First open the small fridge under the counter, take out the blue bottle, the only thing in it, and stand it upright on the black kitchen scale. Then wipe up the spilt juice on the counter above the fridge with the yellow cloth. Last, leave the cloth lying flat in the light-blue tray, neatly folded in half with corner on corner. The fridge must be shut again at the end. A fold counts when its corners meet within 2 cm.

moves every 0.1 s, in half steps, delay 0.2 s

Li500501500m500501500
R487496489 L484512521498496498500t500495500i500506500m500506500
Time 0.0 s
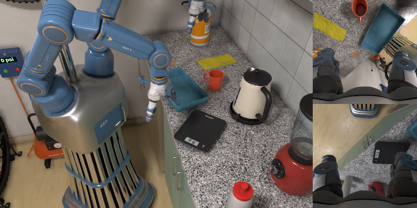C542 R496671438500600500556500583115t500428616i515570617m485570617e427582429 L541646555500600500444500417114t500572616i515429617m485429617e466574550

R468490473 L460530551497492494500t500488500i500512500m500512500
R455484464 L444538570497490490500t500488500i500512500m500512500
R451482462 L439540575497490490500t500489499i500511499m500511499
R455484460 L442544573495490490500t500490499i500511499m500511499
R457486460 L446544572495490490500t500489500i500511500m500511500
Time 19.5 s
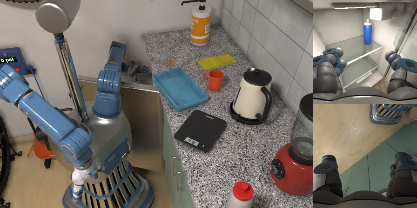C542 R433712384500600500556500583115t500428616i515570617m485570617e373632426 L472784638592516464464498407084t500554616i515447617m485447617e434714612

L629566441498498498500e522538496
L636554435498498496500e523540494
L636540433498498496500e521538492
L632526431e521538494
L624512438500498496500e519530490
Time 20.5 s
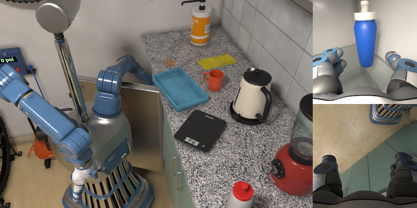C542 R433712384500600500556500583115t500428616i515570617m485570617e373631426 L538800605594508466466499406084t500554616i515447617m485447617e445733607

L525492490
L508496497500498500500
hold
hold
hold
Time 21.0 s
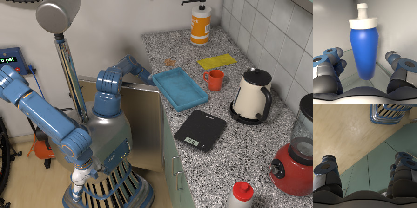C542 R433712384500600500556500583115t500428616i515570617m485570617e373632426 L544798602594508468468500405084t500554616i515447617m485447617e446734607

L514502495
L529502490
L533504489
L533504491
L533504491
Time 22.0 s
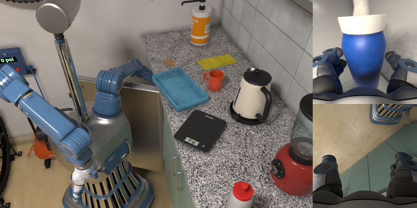C542 R433712384500600500556500583115t500428616i515570617m485570617e373632426 L557800598594508468468500405084t500554616i515447617m485447617e455738603

hold
hold
Lt500494500i500506500m500506500
hold
Lm500506500
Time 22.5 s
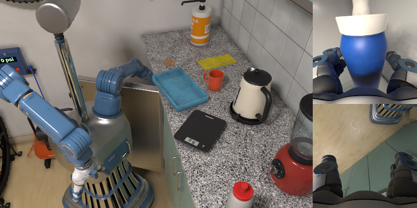C542 R433712384500600500556500583115t500428616i515570617m485570617e373632426 L557800598594508468468500405083t500553616i515448617m485448617e455738603

Lt500494500i500506500m500506500
Lt500495500i500505500m500506500
Lt500495500i500505500m500506500
Lt500495500i500505500m500505500
Lt500500501i500505500m500500501
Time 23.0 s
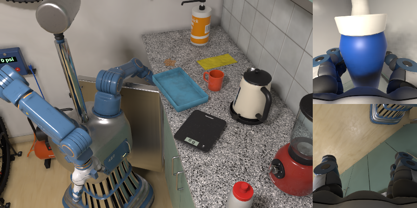C542 R433712384500600500556500583115t500428616i515570617m485570617e373632426 L557800598594508468468500405068t500546616i515455617m485455617e455738603

Lt500499500i500501500m500501500
Lt500495500i500502500m500504500
Lt500491498i500505499m500507499
Lt500489498i500507499m500508499
hold
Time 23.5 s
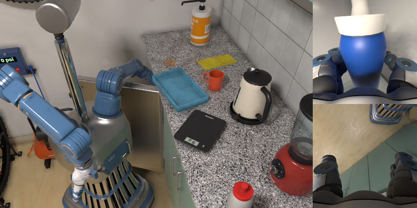C542 R433712384500600500556500583115t500428616i515570617m485570617e373632426 L557800598594508468468500405064t500544616i515457617m485457617e455738603

Lt500490498i500509499m500509499
hold
hold
L494492501
L486484505
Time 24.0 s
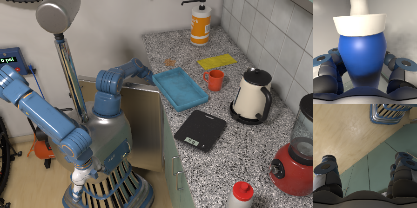C542 R433712384500600500556500583115t500428616i515570617m485570617e373632426 L557800598594508468468500405063t500543615i515458617m485457617e455738603

L469482511
L452486518
L447488532500498500500t500491499i500508499m500509499
L454484548500496500500t500492499i500507499m500508499
L468478566500494500500
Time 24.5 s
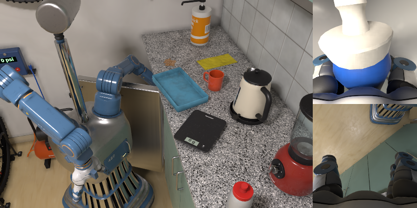C542 R433712384500600500556500583115t500428616i515570617m485570617e373632426 L547796603595508469469500405050t500536614i515464616m485463617e447733607

L481472579500490498500t500492499m500507499
L481476585500488498500i500506500m500507499
L473482584498488500500i500506499m500508499
L457492577500492500500t500492498
L442498567
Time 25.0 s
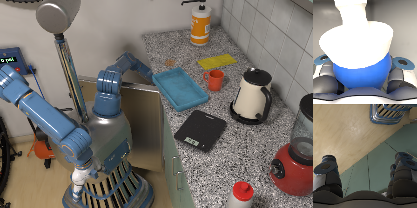C542 R433712384500600500556500583115t500428616i515570617m485570617e373632426 L540790624597507477477500403048t500535615i515465617m485464617e443729609

L424496548500504500500
L409488526500512500500
L402484520500516500500
L404484520500518500500
L404484518500518500500
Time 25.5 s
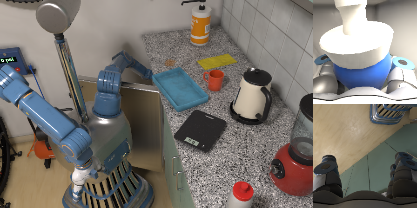C542 R433712384500600500556500583115t500428616i515570617m485570617e373632426 L518788637596507471471500404048t500535615i515465617m485465617e435727610

L404484518500518500500
L404482516500516500500
L404478514500514500500e478502500
L405472512500510500500e488484503
L407468510e496468506
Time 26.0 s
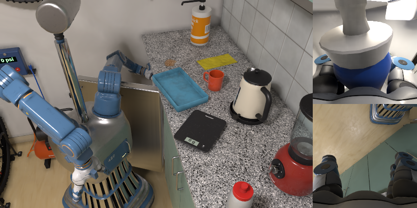C542 R433712384500600500556500583115t500428616i515570617m485570617e373632426 L491783642590508457457500410048t500535615i515465617m485465617e427727610

L411462507e498458506
L411458503500498498500e496456506
L411456503500494498500e496456504
L416456501500492500500e496460504
Re500500500 L434464500e496474502
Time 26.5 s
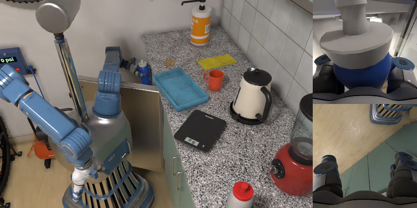C542 R433713384500600500556500583115t500428616i515570617m485570617e373632426 L466773644590508458457500409048t500535615i515465617m485465617e426716612

L462480499500498500500e498490502
L488494499
hold
hold
hold
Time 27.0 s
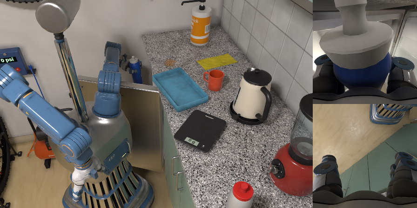C542 R433712384500600500556500583115t500428616i515570617m485570617e373631426 L456767645591508460460500408048t500535615i515465617m485465617e425712612

hold
R500496500 L500496500
R500488500e500490500 L498488500e498486500
R500478500e500478500 L498478500e498478500
R500470498e500468500 L500470500e500470500
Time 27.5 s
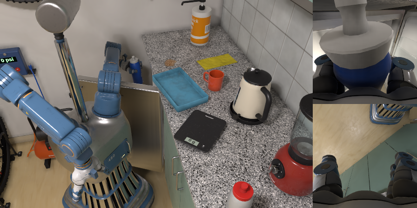C542 R433711384500600500556500583115t500428616i515570617m485570617e373631426 L456766645591508460460500408048t500535615i515465617m485465617e425710612

R500464500e500462500 L502464500e500464500
R500458500e500458500 L500456500e500456500
R500450500e498458502 L500450500e502450500
R500450500e498460502 L500450500e502450500
R500456500e498460502 L500456500e500456500
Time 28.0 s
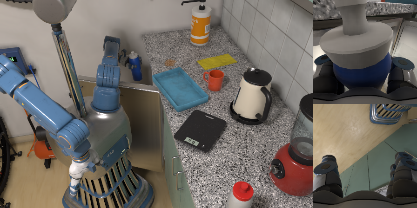C542 R433700384500600500556500583115t500428616i515570617m485570617e373620426 L456755645591508460460500408048t500535615i515465617m485465617e425699612

R500460500e500460500 L500460500e500460500
R500462500e500460500 L500460500e500460500
R500460500e500460500 L500458500e500460500
R500458500e500460500 L500458500e500458500
R500460500e500460500 L500460500e500460500
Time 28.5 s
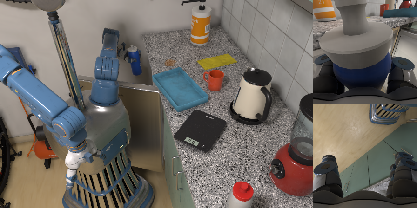C542 R433688384500600500556500583115t500428616i515570617m485570617e373609426 L456743645591508460460500408048t500535615i515465617m485465617e425687612

R500464500e500460500 L500462500e500462500
R500460500e500460500 L500460500e500460500
R500460500e500460500 L500460500e500460500
R500458500e500460500 L500458500e500458500
R500460500e500460500 L500460500e500460500
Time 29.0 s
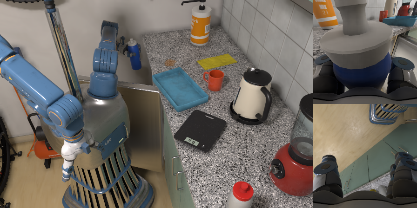C542 R433677384500600500556500583115t500428616i515570617m485570617e373598426 L456732645591508460460500408048t500535615i515465617m485465617e425676612

R500460498e500460500 L500458500e502458500
R500462498e500460500 L500460500e502460500
R500460500e500460500 L500460500e500460500
R500460500e500460500 L500460498e500460500
R500458500e500460500 L498460500e500458500
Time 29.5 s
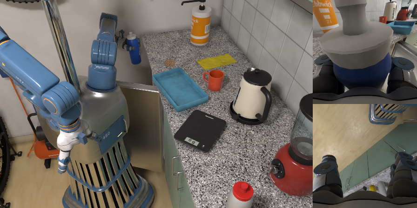C542 R433666384500600500556500583115t500428616i515570617m485570617e373587426 L456721645591508460460500408048t500535615i515465617m485465617e425665612

R500460500e500460500 L500460500e500460500
R500462500e500460500 L500462500e500462500
R500462500e500460500 L500460500e500462500
R500460500e500460500 L500458500e500458500
R498460500e500460500 L500460500e500460500
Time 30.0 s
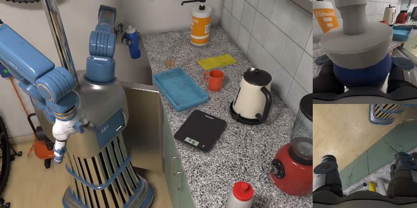C542 R433654384500600500556500583115t500428616i515570617m485570617e373575426 L456709645591508460460500408048t500535615i515465617m485465617e425654612

R500460500e500460500 L500460500e500460500
R500462500e500460500 L500462500e500462500
R500468500e502460498 L500468500e498468500
R500478500e502466498 L500476500e498476500
R500486500e502480498 L498486500
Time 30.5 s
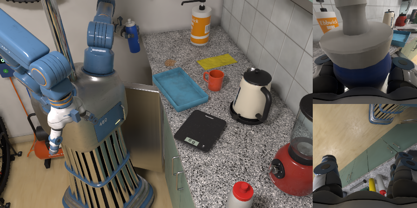C542 R433644384500600500556500583115t500428616i515570617m485570617e373564426 L456699645591508460460500408048t500535615i515465617m485465617e425643612

L500494500
hold
hold
hold
hold
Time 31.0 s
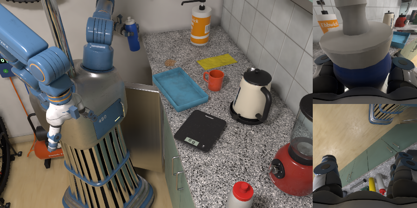C542 R433642384500600500556500583115t500428616i515570617m485570617e373562426 L456697645591508460460500408048t500535615i515465617m485465617e425642612

L536480481504508504500i501505499m501507498
L571462462507516509500
L586456453509520511500
L585458449509520509500
L577464442509520507500
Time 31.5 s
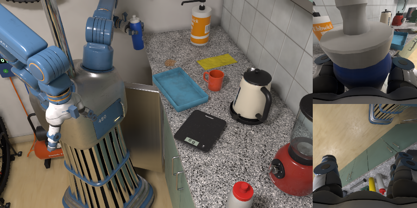C542 R433642384500600500556500583115t500428616i515570617m485570617e373562426 L469691638586514452451502413048t500535615i515465617m485465617e436628611

L570474434505520506500
L563482423504520504500
L559488417502518502500
L555492414500518500500
L552494412500518500500
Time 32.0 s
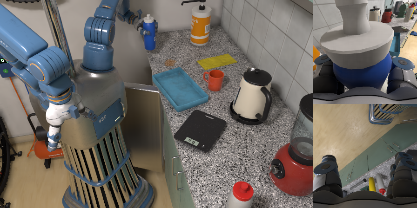C542 R433642384500600500556500583115t500428616i515570617m485570617e373562426 L488685618576521438436504423048t500535615i515465617m485464617e451612605

L549494414500518500500
L552494412500518500500
L552494412500516500500
L552494412500516500500
L550494412500516500500
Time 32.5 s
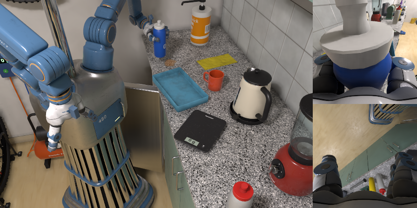C542 R433642384500600500556500583115t500428616i515570617m485570617e373562426 L502683592564521426424504435048t500535615i515466617m485464617e461603598

L548494412500514500500
L546496410500510500500
L544498407500506500500
L540498407
L538498405
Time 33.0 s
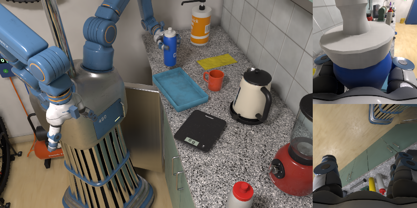C542 R433642384500600500556500583115t500428616i515570617m485570617e373562426 L515683567556520420417504444048t500535615i515466617m485464617e470598590

L534500405502494500500
L530500402500490500500
L528500402500490500500
L526500402500488500500
L526500402500486500500
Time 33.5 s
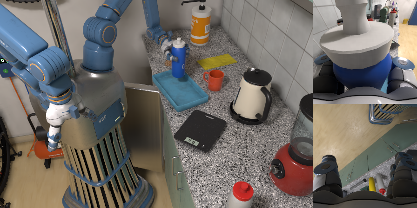C542 R433642384500600500556500583115t500428616i515570617m485570617e373562426 L524683539560520423421504439048t500535615i515466617m485464617e476596584

L528502402500486500500
L528502402500486500500
L526502402500486502500
L524502404502488502500
L526502406502488500500
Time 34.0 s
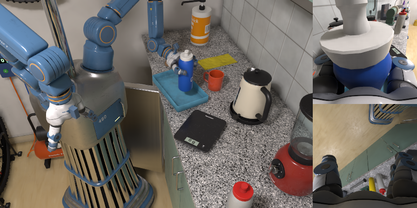C542 R433642384500600500556500583115t500428616i515570617m485570617e373562426 L531683511570520431429504429048t500535615i515466617m485464617e488601577

L526506412500488500500
L525508418500492500500
L522510426500494500500
L520512431e538538455
L519514437500498500500e531536463
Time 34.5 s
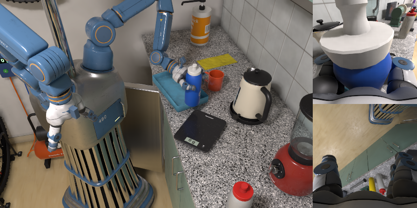C542 R433642384500600500556500583115t500428616i515570617m485570617e373562426 L538685486575521438436504424048t500535615i515466617m485464617e502610563

L519514443500498500500e527532462
L517514445
L517516445
L517516445
L517514447
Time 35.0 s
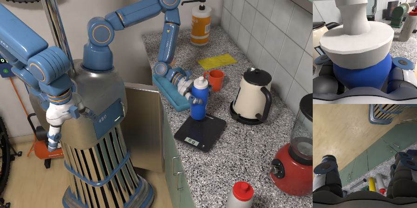C542 R433642384500600500556500583115t500428616i515570617m485570617e373561426 L543690469576521439437504423048t500535615i515466617m485464617e509619551

L514512459
L508508473
L503502486
L500500496
hold
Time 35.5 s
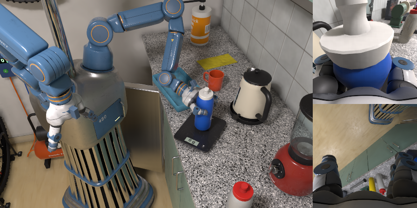C542 R433642384500600500556500583115t500428616i515570617m485570617e373561426 L546693459576521439437504423048t500535615i515466617m485464617e512623543

Lt500491497i499505499
hold
L498504500e500508504
L498508500e501512508
L500510502e502512502
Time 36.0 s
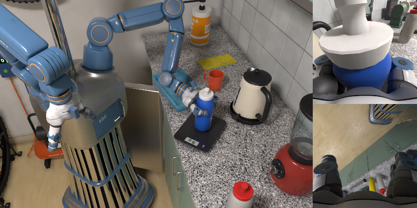C542 R433642384500600500556500583115t500428616i515570617m485570617e373562426 L546694459576521439437504423047t500535615i515465617m485464617e512624543

L500508500
L498510500
L498510500
L500510500
L500510500
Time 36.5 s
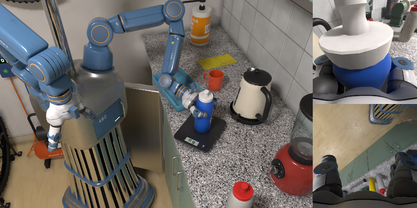C542 R433642384500600500556500583115t500428616i515570617m485570617e373561426 L545697459576521439437504423047t500535615i515465617m485464617e513627543

L500514502
L500498502
Lm498507499
hold
hold
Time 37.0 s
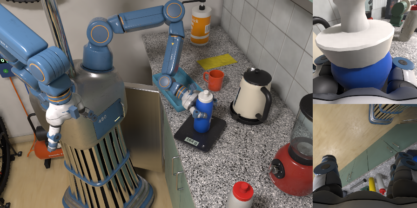C542 R433642384500600500556500583115t500428616i515570617m485570617e373561426 L546697459576521439437504423047t500535615i515466617m486465617e513627543

L500498500
hold
Lt500496499i501503500m500503499
Lt500499500i500501500m500501500
Lt500501500i500499500m500499500
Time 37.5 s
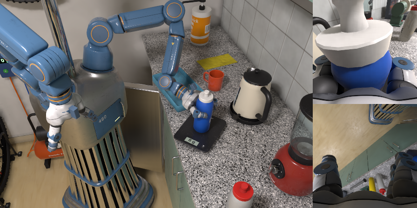C542 R433642384500600500556500583115t500428616i515570617m485570617e373561426 L546697459576521439437504423047t500535615i514465617m485465617e513627542

Lt500502500i500498500m500498500
Lt500502500i500497500m500498500
Lt500502500i500497500m500497500
Lt500510500i500490500m500492500
Lt500515501i501485500m500486500
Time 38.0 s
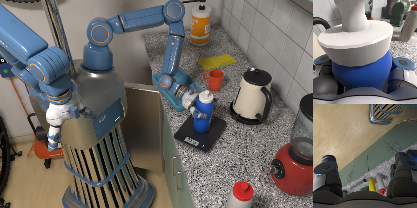C542 R433642384500600500556500583115t500428616i515570617m485570617e373561426 L546697459576521439437504423052t500538615i514463617m485463617e513627542

L500500502t500517501i501484500m500484500
hold
hold
hold
hold
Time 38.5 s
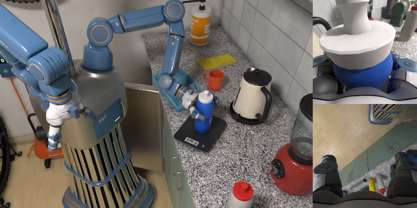C542 R433642384500600500556500583115t500428616i515570617m485570617e373561426 L546697459576521439437504423085t500555616i515447617m485447617e513627543

hold
hold
hold
hold
hold
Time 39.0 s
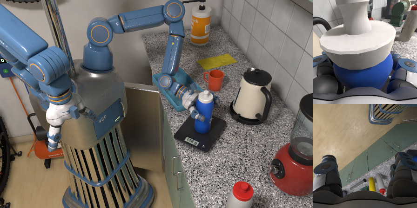C542 R433642384500600500556500583115t500428616i515570617m485570617e373561426 L546697459576521439437504423087t500556616i515446617m485446617e513627543

L496498502
L492498505
L487500511
L479498516500502500500
L472496522500506500500
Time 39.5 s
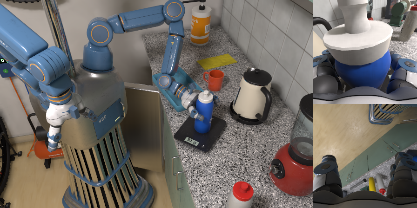C542 R433642384500600500556500583115t500428616i515570617m485570617e373561426 L544697461576521439437504423087t500556616i515446617m485446617e513627543

L465494531500510500500e489492533
L460494541500512500500
L456490548500516500500
L455486558500520500500
L456482569500526500500e460458569
